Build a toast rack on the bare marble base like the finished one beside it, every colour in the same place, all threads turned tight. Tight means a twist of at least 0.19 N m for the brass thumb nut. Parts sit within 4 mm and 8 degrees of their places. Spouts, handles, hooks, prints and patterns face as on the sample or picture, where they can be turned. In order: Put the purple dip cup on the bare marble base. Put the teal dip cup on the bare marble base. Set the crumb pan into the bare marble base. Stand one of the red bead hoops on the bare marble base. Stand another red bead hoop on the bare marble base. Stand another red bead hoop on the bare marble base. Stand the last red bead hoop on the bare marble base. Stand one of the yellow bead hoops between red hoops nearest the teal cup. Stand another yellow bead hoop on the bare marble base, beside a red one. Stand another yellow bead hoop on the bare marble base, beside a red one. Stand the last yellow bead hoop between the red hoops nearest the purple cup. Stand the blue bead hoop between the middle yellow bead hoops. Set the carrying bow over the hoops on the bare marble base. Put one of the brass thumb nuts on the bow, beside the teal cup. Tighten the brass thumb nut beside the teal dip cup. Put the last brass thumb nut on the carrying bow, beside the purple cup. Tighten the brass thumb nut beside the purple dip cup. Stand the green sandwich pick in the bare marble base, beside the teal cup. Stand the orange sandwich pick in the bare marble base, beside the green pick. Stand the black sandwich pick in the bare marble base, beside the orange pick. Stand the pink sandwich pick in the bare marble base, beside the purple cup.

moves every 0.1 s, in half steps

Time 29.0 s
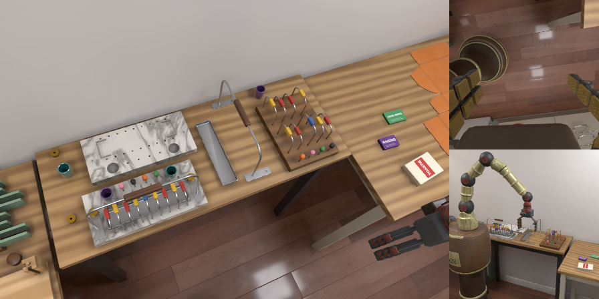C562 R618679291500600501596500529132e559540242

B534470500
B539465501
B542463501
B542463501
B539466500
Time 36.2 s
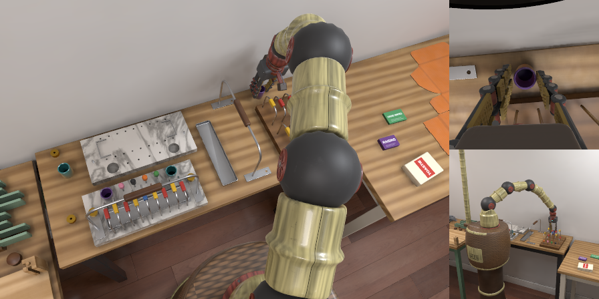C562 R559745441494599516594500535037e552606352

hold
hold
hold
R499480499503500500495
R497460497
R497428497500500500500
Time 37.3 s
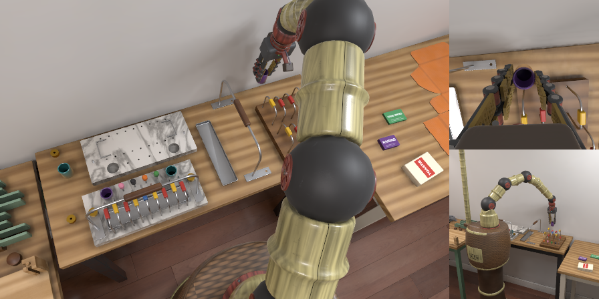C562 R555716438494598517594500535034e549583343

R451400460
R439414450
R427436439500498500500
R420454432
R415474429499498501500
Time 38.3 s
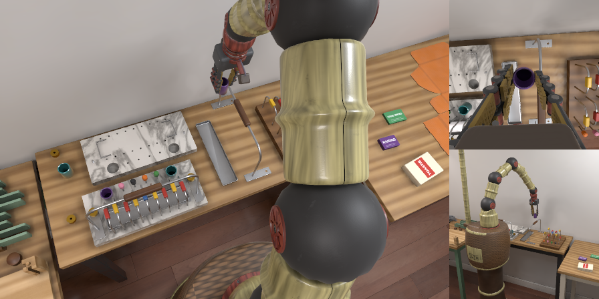C562 R517698406494598518593499537034e530556320

R412516426499498501500
R415524426499498501500
R419532430
R422542433501498501500
R428556438
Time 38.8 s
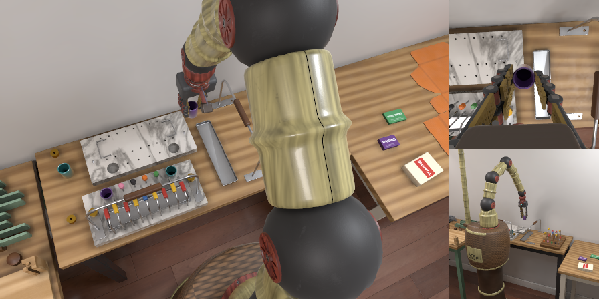C562 R495706388494598518592499538034e518555314

R437570444499498501500
R450584456499498501500
R464590468
R481582479
R494566487
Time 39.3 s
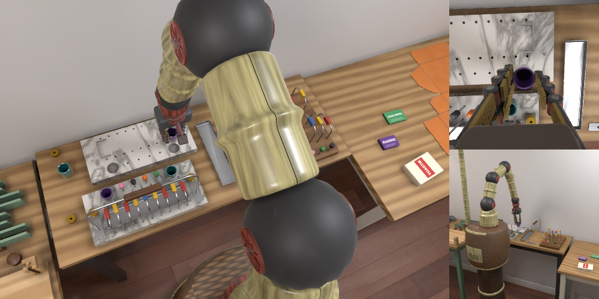C562 R482728378494598517592499539034e507567320

R500546494
R503530497
R503516497
R503508497
hold
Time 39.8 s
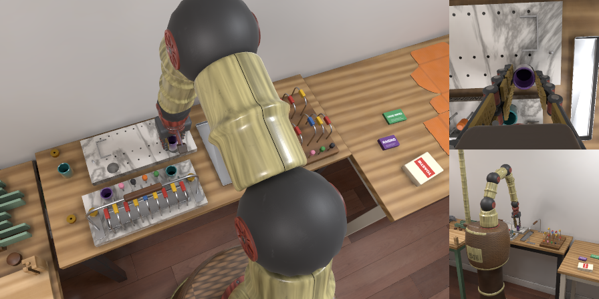C562 R482736377493598518592499539034e505574324

hold
R503496500
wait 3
R504496499
R506496500
hold
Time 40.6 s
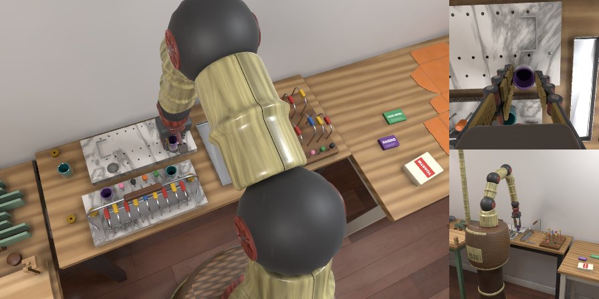C562 R482736378493598518592499539034e505574324

hold
hold
R503498497
R506498497
R507500496
R506502497
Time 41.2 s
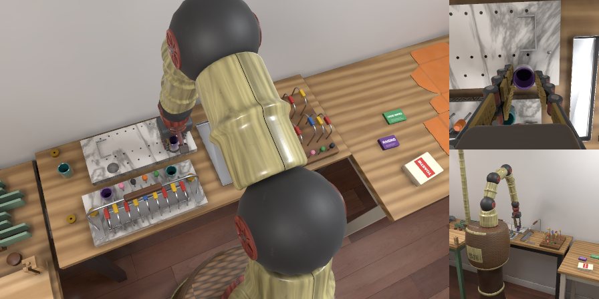C562 R483737377493598518592499539034e505574324

R503506497
R501508499
R501510499
R501508499
R503508497
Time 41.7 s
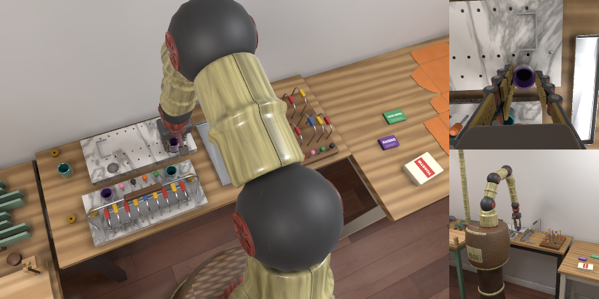C562 R483740377493598518592499539034e505576326

R503508497
R503510500
R503510500
R501508499
R501508499
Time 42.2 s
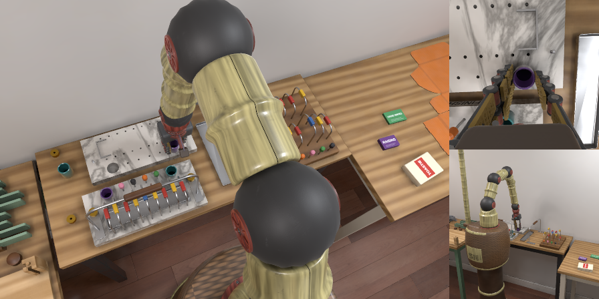C562 R483743377493598518592499539034e504579327

R501506499501500501510
R503502500
hold
hold
hold
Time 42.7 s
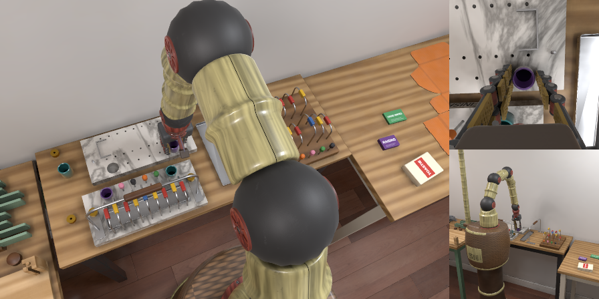C562 R483744378493598518592499539043e504580328

hold
hold
hold
hold
R501480499
R500462497
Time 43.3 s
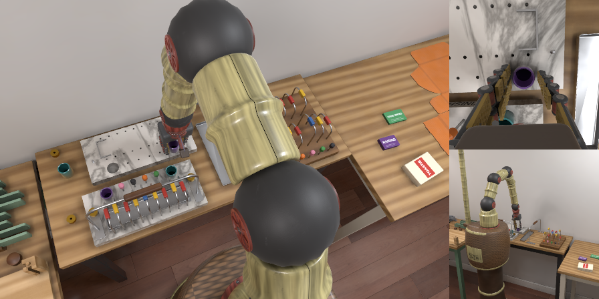C562 R483742378493598518592499539044e504579327

R488450495
R474452489499500499506
R441458483
R412466477496500498500
R394476471493500498500
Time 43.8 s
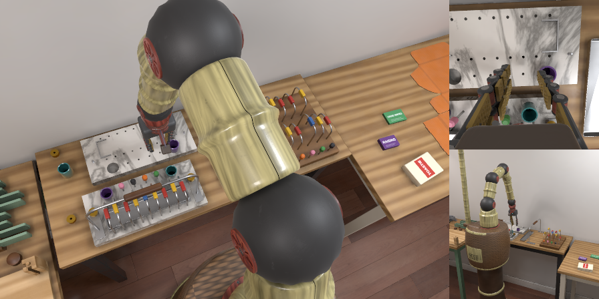C562 R469732373494598516592499539045e499572320

R388482468492500497500
R391490466490500498500
R391492466490500498500
R391492466492500500500
R390492467492498500500
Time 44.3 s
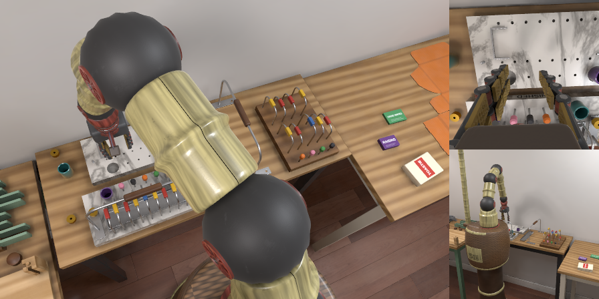C562 R440730365497600509592499539050e483575314

R390494467492498500500
R390496470492500500500
R391500468492500500500
R393500467493500498500
R403502469494500500500
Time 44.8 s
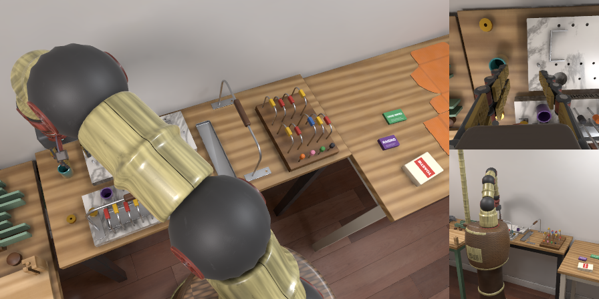C562 R410730357500600502592499540050e467583310

R418506474
R446512484499500501500
R471514491
R492512497
R500508497
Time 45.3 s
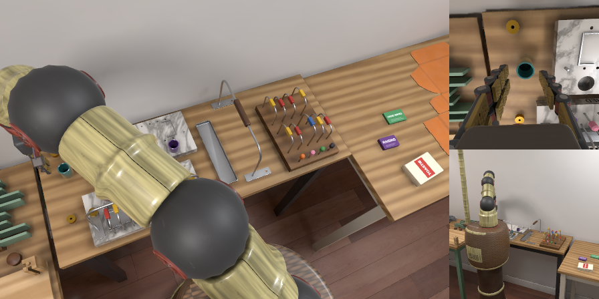C562 R399734354500600501592499540050e460591308

R503504497
R503500497
hold
hold
R506512500
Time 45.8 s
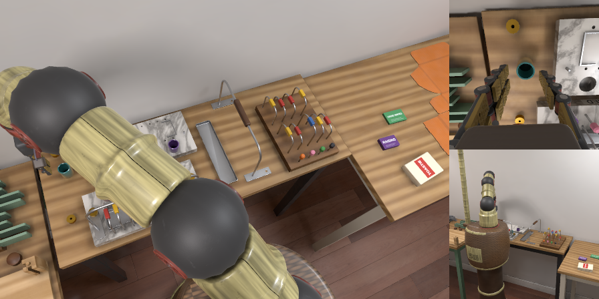C562 R399735354500600501592500540050e459591308

R508528500499500501500
R507542499
R501538501
R503530497
R503516497501500501480
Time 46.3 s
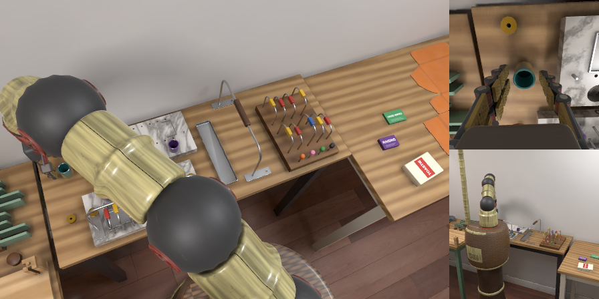C562 R400745354500600500592500540050e458598310

R503504497
hold
R503496500500500500500
hold
hold
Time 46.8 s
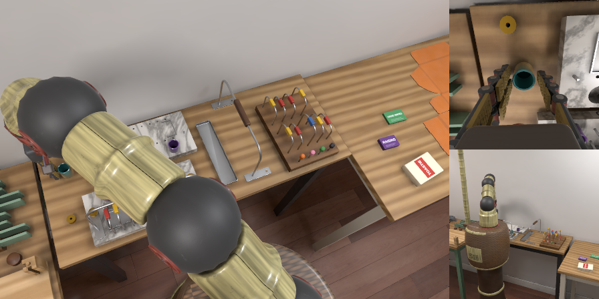C562 R400746354500600500592500540039e458599310

R501496499
hold
hold
R504478499500500500495
R507458499
R520434501
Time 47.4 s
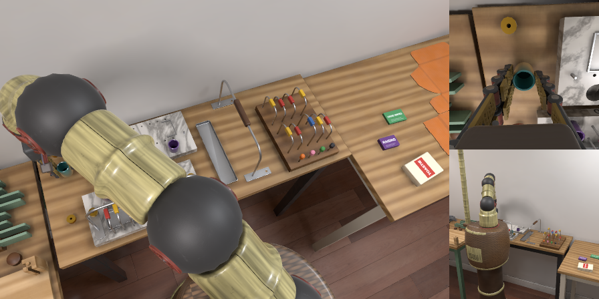C562 R400742354500600500592500540034e459596310

R542428502
R572436505
R599458508499502499500
R613482509
R611498510497500497500
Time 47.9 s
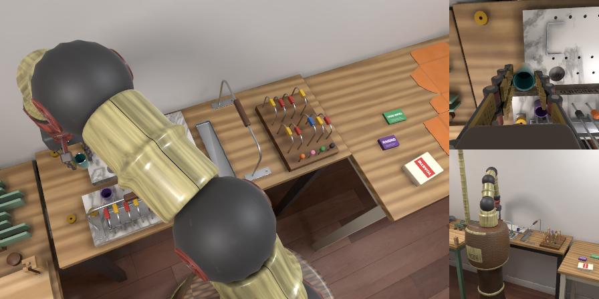C562 R419730356499600500592501539034e471581310

R596510508
R575516506
R547518501
R524518500
R510514499
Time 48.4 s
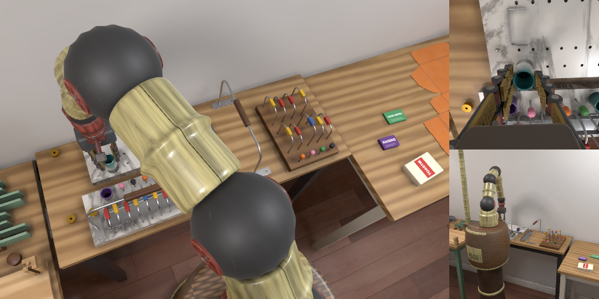C562 R436735358500600499592500540034e477580314

R504510499
hold
hold
hold
R501498499
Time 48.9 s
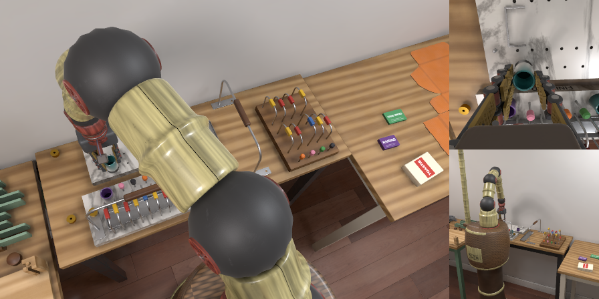C562 R436736358501600499592500539034e477581314

R501504499
R501508499
R501510499
R501508499
R503506497
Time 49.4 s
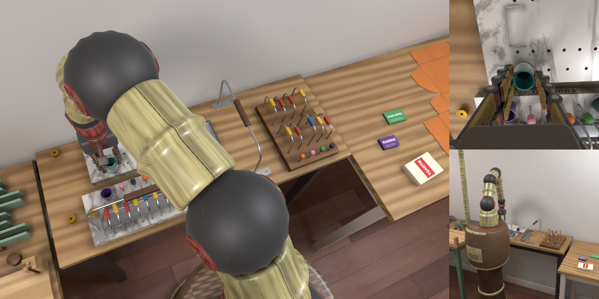C562 R436739358501600499592500539034e476583315

R503506497
R504508499
R504510499
R503508497
R501508499
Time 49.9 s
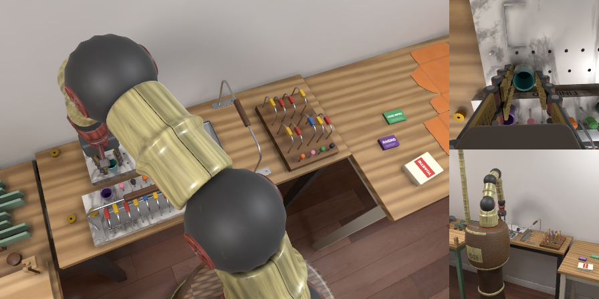C562 R436742358501600499592500539034e475585316

R501508499
R501508499500500500510
Re491506514
hold
R503496497
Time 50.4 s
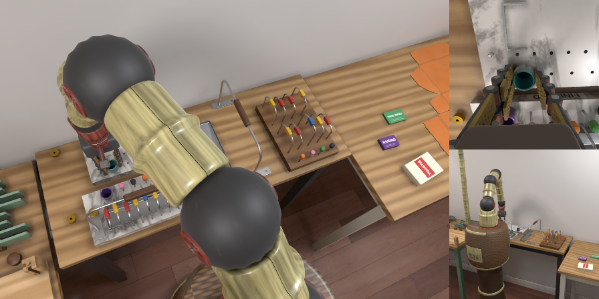C562 R436744358501600499592500539036e474586317

hold
hold
hold
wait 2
R503482500
R504464499
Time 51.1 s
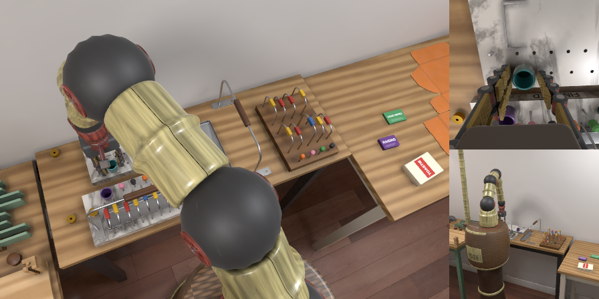C562 R436743358501600499592500539044e474586317

R513450502
R528450502500500500532
R558456505
R583462509
R604472511
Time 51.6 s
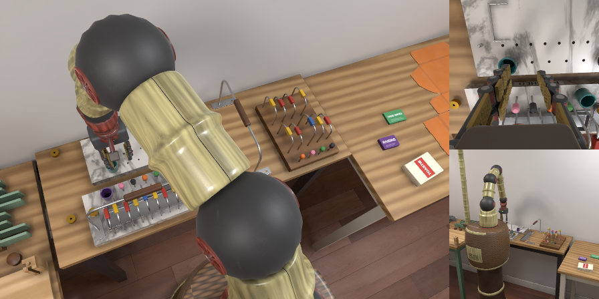C562 R446732359501600499592500539044e483575315

R608478513
R613484512
R611486513
R611490510
R610490512501500499500
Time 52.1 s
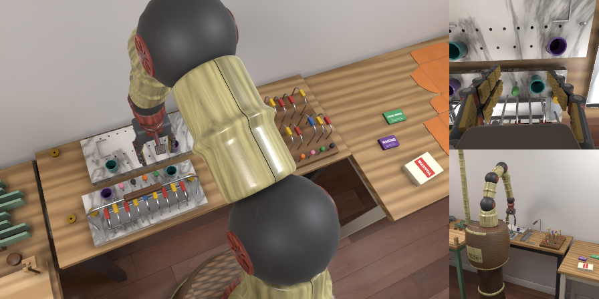C562 R474729363500600499592500539076e499568318

R611490513
R614494513
R614498513
R613504512
R610514512
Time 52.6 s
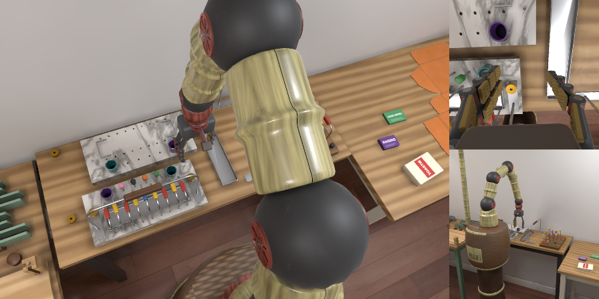C562 R503728366500600499592501539076e516566322

R604526511501500499500
R587540511
R565550506
R535548503
R513538499
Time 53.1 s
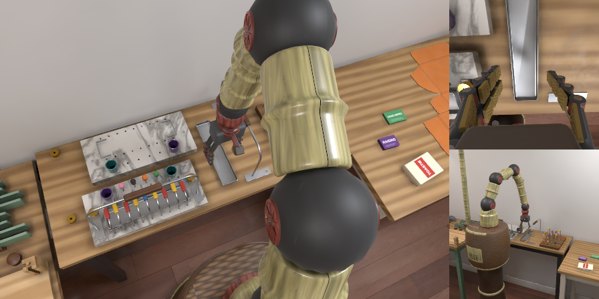C562 R522739369500600499592501539076e528573329

R501522499
R500514494
hold
R501500499
hold
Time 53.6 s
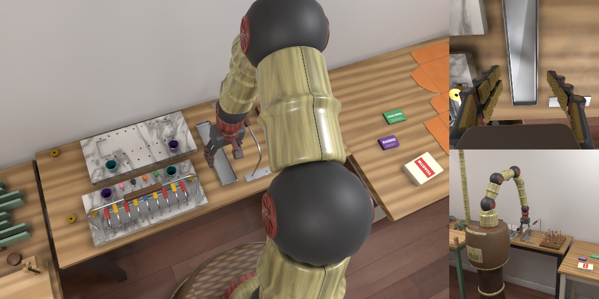C562 R523743369500600500592500539076e527576331

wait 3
R499496499
hold
R499498499
R500498497
hold
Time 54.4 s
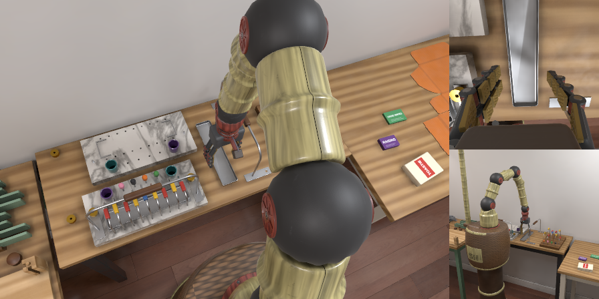C562 R522743369500600500592500539076e527576331

hold
R500510497
R499524496
R500534494
R501534499
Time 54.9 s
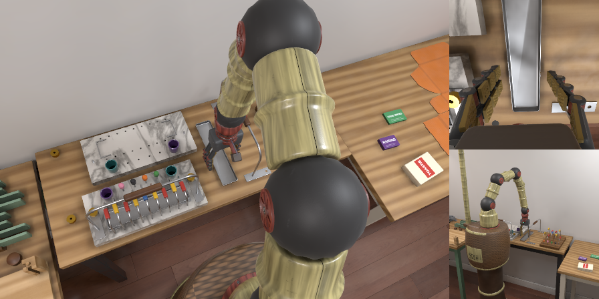C562 R522748368500600500592500539076e527580333

R501526499
R501514499501500501474
R500504497
hold
hold
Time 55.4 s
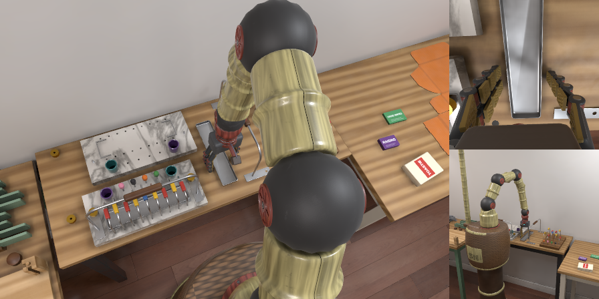C562 R522752368500600500592500539073e527584335

hold
hold
hold
hold
hold
R501480499500500500494
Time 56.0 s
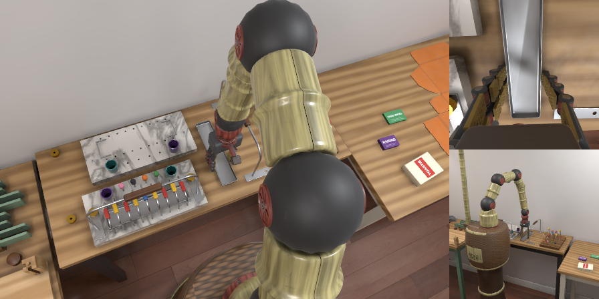C562 R522752369500600500592500539055e527584335

R500458497500502500500
R497426500500508500500
R492404500500516500500
R481388503500528503500
R467386505500538503500
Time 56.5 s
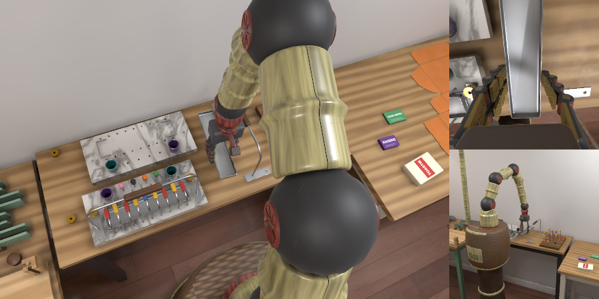C562 R520734368499600500596500529055e527569326

R450392510498548504500
R433404512498552504500
R413424514498554504500
R399444516500556503500
R389470516501556504500
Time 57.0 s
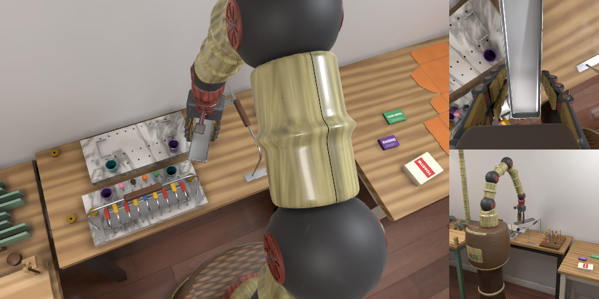C562 R502712372497600501598503483055e519556315

R386490516501554504500
R384506518503554506500
R387516518503554506500
R389524516504554504500
R391528517504554504500
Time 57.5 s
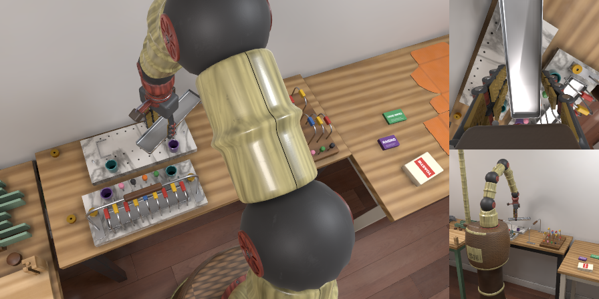C562 R472714376496600503578505438055e503562317

R393538515504554504500
R399548513504554504500
R409560512504546504500
R423570513504536504500
R449572508503524503500
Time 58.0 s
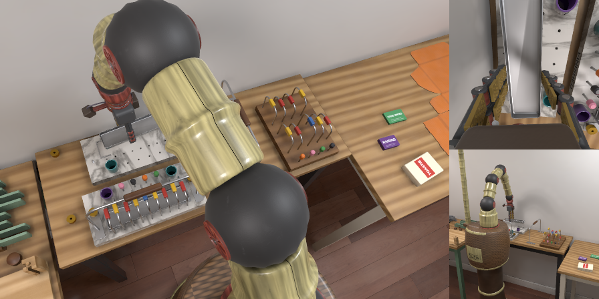C562 R446729380497600507545508411055e487577322

R471566504503514503500
R490548501
R500532497
R503516500
R504510499
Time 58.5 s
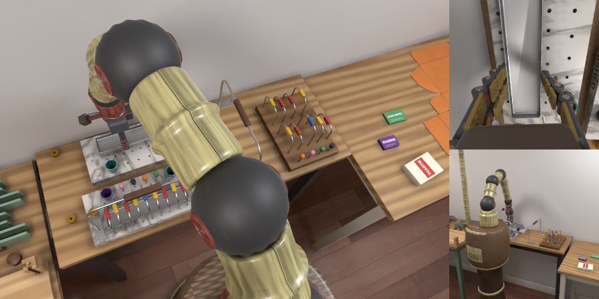C562 R442741381496600508539509409055e482587325

hold
hold
R501496499501500499500
hold
hold
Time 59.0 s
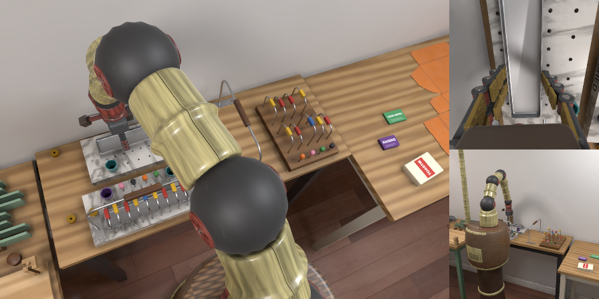C562 R442742381497600509540509409055e481588325

hold
hold
R504494499
hold
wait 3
R501498499499500499500
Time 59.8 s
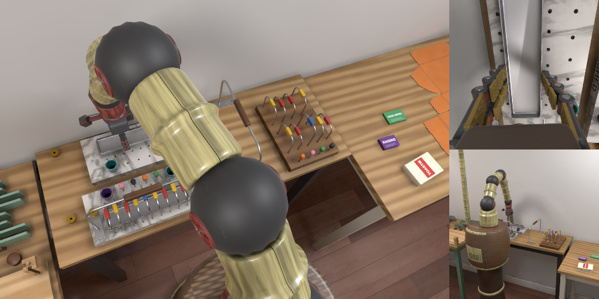C562 R442742381497600509540509409055e482588325

R501502499
R501506499
R503506497
hold
R504498496
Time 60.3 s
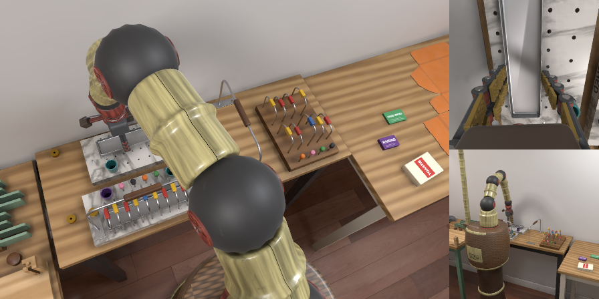C562 R442744381497600508540509409055e481590326

R503498497496500498500
R503498497495500497500
R501500499495500497500
R501498499495500497500
R503498500493500498500
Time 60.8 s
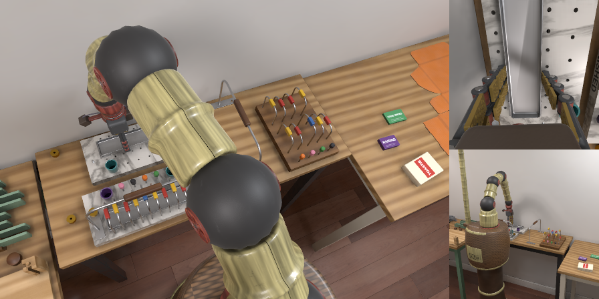C562 R442744381500600503540503408055e480592327

R503498500493500498500
hold
hold
hold
R501496499500500500511
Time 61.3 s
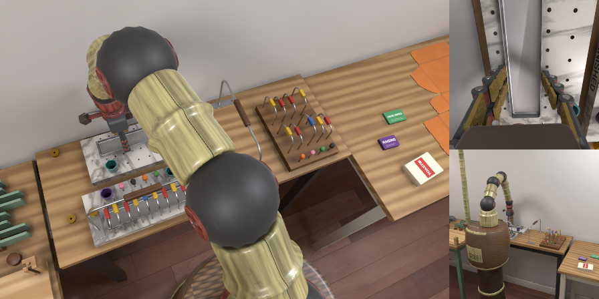C562 R442745381500600500540500408055e480593328

hold
hold
hold
hold
hold
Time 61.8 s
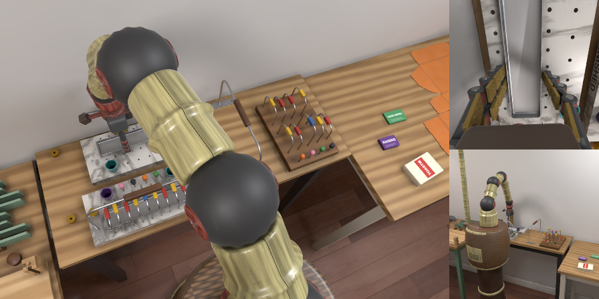C562 R442745381500600500540500408066e480593328

hold
hold
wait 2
R504480499
R506460500500500500460
R513432502500498500460
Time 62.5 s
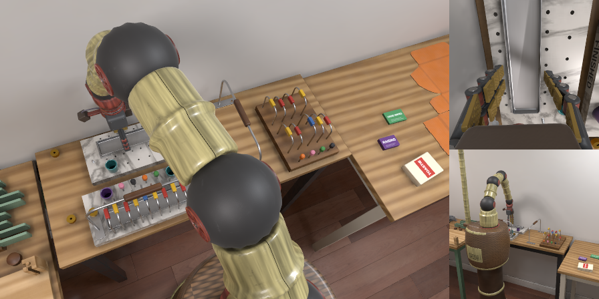C562 R442740381500600500540500408066e481591327

R528416504500494500460
R549410513500488500500
R573416518500482500460
R588430523499476499466
R596442527499470499500
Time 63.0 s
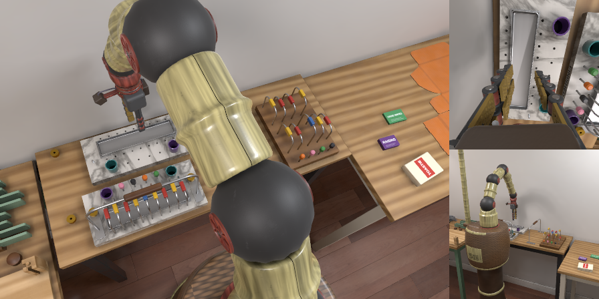C562 R458720386500600501553501415031e492574324

R602456527499464499500
R605462527499462499500
R608468527499460499500
R608470527500460500500
R609474529500460500500
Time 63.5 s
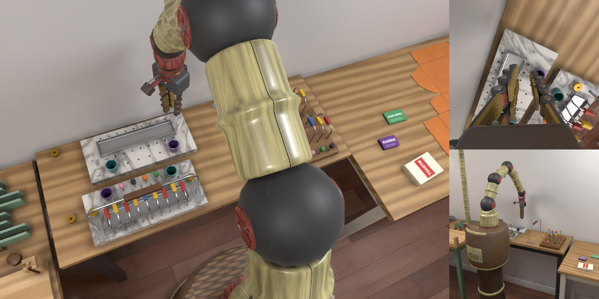C562 R485712393499600500579501439019e509567325

R609474529500462497500
R609474529500460497500
R608474527500460500500
R609474529500460500500
R609474529501462499500
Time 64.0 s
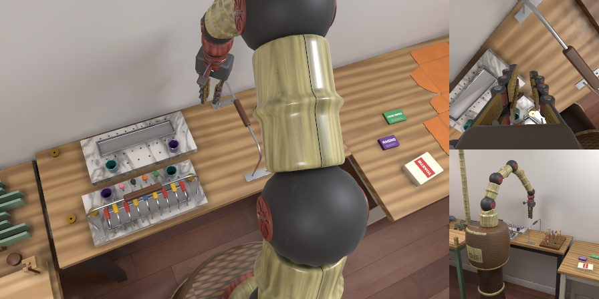C562 R513706401499600500595501470019e524563327

R609474529500460497500
R608474527500460497500
R608474527500460497500
R608476527499460499500
R606480529500462500500
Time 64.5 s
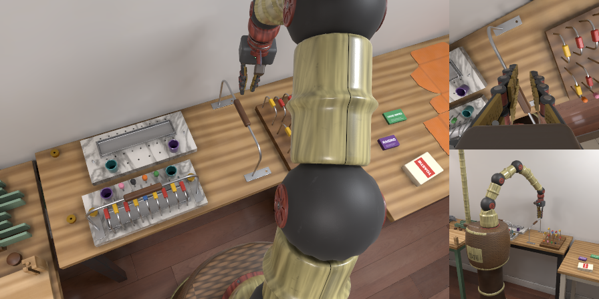C562 R541700409499600499600501505019e538563329

R608488527500462500500
R608496527501462499500
R606508526500464497500
R595530522500472497500
R582550520501478499500
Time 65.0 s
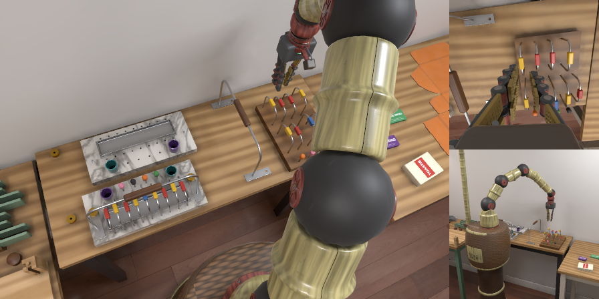C562 R568704417499600499594501534019e552570334

R557566513501486499500
R532570506501490499500
R510558499
R500538497
R497520497
